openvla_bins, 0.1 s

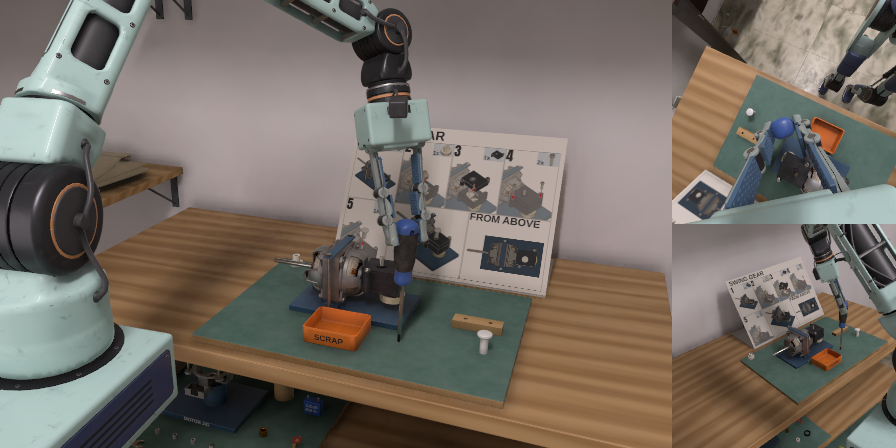R 101 7 960, 13 99 3, -95 13 -30, 32. Base. Camera 533, 0 -94 -34

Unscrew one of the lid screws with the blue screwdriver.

128 128 127 144 127 133 3 128 128 128
